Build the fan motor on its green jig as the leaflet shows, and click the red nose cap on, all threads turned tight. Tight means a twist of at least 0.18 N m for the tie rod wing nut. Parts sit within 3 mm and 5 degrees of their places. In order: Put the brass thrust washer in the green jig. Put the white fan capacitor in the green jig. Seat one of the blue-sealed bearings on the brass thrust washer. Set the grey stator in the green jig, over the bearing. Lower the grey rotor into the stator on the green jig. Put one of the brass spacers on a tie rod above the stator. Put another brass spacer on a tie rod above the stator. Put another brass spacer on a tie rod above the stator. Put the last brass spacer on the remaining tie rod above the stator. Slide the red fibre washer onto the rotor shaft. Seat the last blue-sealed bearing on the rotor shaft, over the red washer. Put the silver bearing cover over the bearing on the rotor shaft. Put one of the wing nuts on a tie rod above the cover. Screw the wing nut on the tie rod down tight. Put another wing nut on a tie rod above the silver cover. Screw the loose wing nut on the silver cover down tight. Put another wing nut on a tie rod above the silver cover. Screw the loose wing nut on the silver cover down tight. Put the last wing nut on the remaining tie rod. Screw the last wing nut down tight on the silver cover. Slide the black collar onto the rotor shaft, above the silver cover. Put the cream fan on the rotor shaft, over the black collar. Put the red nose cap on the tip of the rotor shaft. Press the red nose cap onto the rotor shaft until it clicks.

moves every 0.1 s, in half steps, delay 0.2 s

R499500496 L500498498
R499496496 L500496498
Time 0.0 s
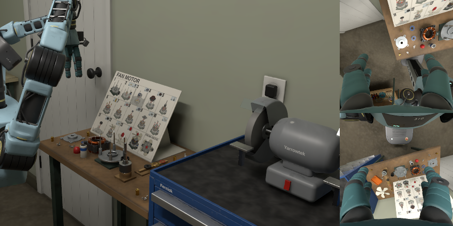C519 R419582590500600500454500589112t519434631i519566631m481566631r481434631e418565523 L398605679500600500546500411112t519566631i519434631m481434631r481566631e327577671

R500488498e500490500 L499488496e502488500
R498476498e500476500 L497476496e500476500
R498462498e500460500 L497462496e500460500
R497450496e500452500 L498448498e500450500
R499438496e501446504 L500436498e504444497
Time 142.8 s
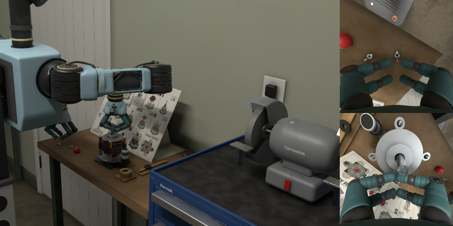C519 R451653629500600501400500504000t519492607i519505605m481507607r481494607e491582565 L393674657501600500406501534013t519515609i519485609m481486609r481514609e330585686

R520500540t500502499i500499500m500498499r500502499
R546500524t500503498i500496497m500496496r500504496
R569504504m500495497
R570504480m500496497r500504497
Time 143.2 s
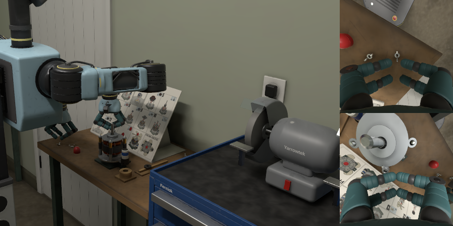C519 R447653635500600500400500504000t519493607i519507607m481507608r481493608e488583572 L393674657501600500406501534013t519515609i519485609m481486609r481514609e331585686

R546502455t500498502i500501501m500501501r500500501
R511498446t500498501r500499501e521488463
R481498452
R455500470
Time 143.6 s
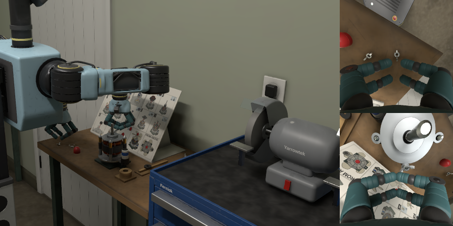C519 R457654635500600501400500504000t519494607i519506607m481506607r481494607e491583567 L393674657501600500406501534013t519515609i519485609m481486609r481514609e331585686

R432502489t500502499i500499500m500497498r500503498
R431502514t500503498i500497499m500495497r500505497
R451502537t500501500i500501502m500499500r500501500
R484500547i500501501
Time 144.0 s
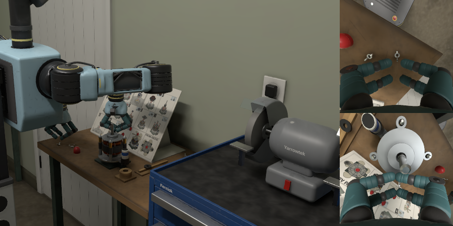C519 R452653629500600501400500504000t519492608i519505606m481507608r481493608e492582565 L393674657501600500406501534013t519515609i519485609m481486609r481514609e330586686

R514500542t500502499i500499499m500498498r500502498
R540500529t500503498i500496497m500496496r500504496
R562502509i500496497
R564504493m500496497r500504497
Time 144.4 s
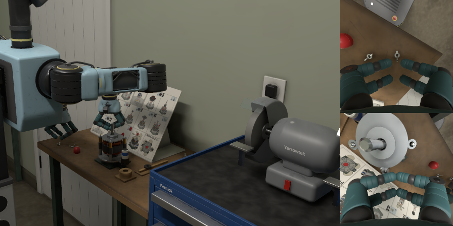C519 R447653635500600500400500504000t519493607i519507607m481507608r481493608e488583572 L393674657501600500406501534013t519515609i519485609m481486609r481514609e330586686

R546502481t500498502i500501501m500501501r500500501
R521500479t500498501r500499501
hold
Rt500500499i500499500m500499499r500501499
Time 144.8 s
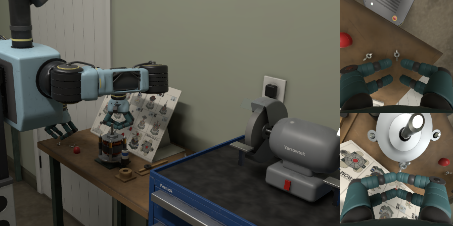C519 R456654636500600500400500504000t519494607i519507607m481506607r481494607e490583569 L393674657501600500406501534013t519515609i519485609m481486609r481514609e330586686

Rt500502499i500496498m500496497r500504497
Rt500503498i500496497m500495496r500505496
Ri500496497m500496497r500504497
Rt500501500i500499499m500499499r500501499
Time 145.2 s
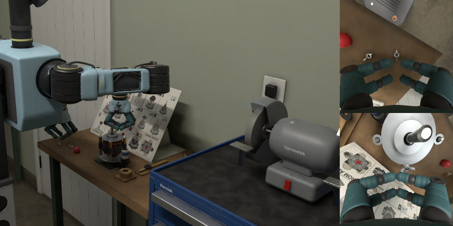C519 R456654635500600500400500504000t519493607i519507607m481507607r481493608e490583567 L393674657501600500406501534013t519515609i519485609m481486609r481514609e330586686

Rt500499501i500500501m500501501r500499501
Rt500496501i500503501m500503501r500496501
R501498492t500492502i500508503m500508502r500491502
R501496492t500489501i500512502m500511501r500488501
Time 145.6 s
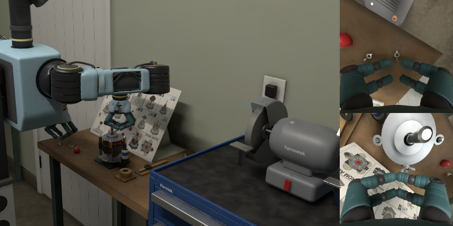C519 R456654635500600500400500504000t519493607i519507607m481507607r481494607e490583567 L393674657501600500406501534013t519515609i519485609m481486609r481514609e330586686

R499492492500498500500t500491501i500512502m500510501
R493488491498486500500t500495500i500511502r500495500
R486484490498468502500t500499500i500509503m500502500
R480486489496446503500i500506503e497488507
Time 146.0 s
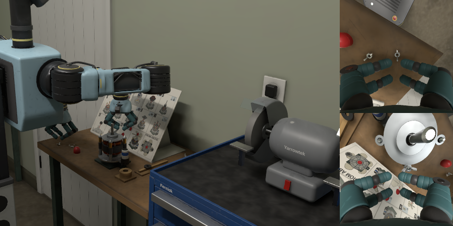C519 R457653635500600500400500504013t519483609i519512607m481516609r481483609e491583567 L393674657501600500406501534013t519515609i519485609m481486609r481514609e330586686

R476490487495428505500t500501500i500503502m500499500r500501500
R474494488490418503500i500498500
R474496488490412503500
R474496488490412503500i500497499
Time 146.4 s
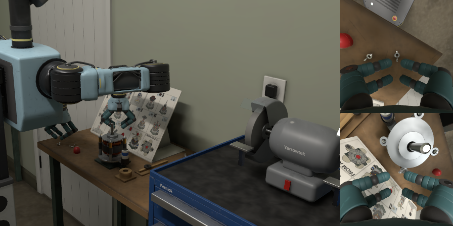C519 R454651633499600498402498479023t519482609i519521610m481518609r481482609e490582568 L393674657501600500406501534013t519515609i519485609m481486609r481514609e330586686

R474498488490414501500t500501500i500497499m500499500r500501500
R478498487492426499500
R480498489494442499500i500499500e488492518
R489498492496464501500
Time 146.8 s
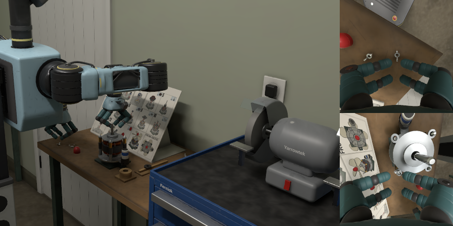C519 R450651632499600492424494436019t519483609i519518609m481517609r481483609e488582571 L393674657501600500406501534013t519515609i519485609m481486609r481514609e330586686

R493498495498482500500
hold
hold
hold
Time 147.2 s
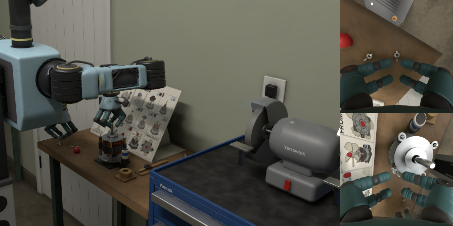C519 R448651630502599489443492418017t519483609i519517609m481517609r481483609e487581573 L393674657501600500406501534013t519515609i519485609m481486609r481514609e331585686

R500516498498496498500
R500528498495492497500
R497528496495492497500
hold
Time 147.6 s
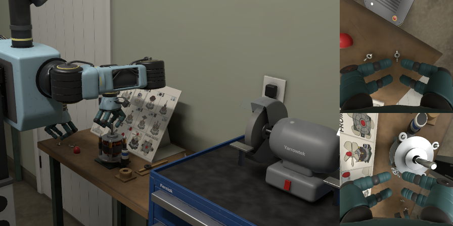C519 R448652630503599488444492417017t519483609i519517609m481517609r481483609e487581573 L393674657501600500406501534013t519515609i519485609m481486609r481514609e331585686

R499506496
hold
hold
hold
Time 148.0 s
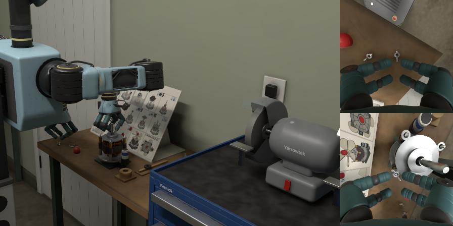C519 R448655630505599487447491416017t519483609i519517609m481517609r481483609e486583575 L393674657501600500406501534013t519515609i519485609m481486609r481514609e331585686

Rt500505500i500495500m500495500r500505500
hold
Ri500495500
Rt500505500i500495500m500495500r500505500
Rt500505500i500495500m500495500r500505500
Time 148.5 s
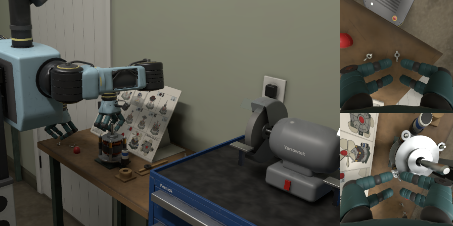C519 R448655630505599487447491416009t519488609i519513609m481513609r481488609e486583575 L393674657501600500406501534013t519515609i519485609m481486609r481514609e331585686

Ri500495500
Rt500499500i500500499m500495500r500505500
Ri500501499m500495500r500504500
Rt500503498i500495496m500497498r500503498
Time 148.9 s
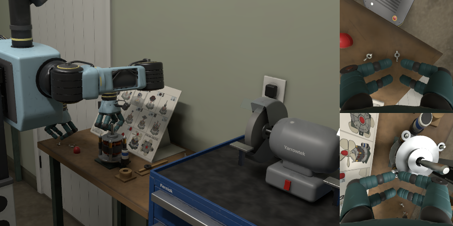C519 R448655630505599487447491416004t519491609i519510610m481508609r481492609e486583575 L393674657501600500406501534013t519515609i519485609m481486609r481514609e331585686

hold
R500498500504516501500
R503498504515542504500
R505498507523566505500
R509498509525580503500
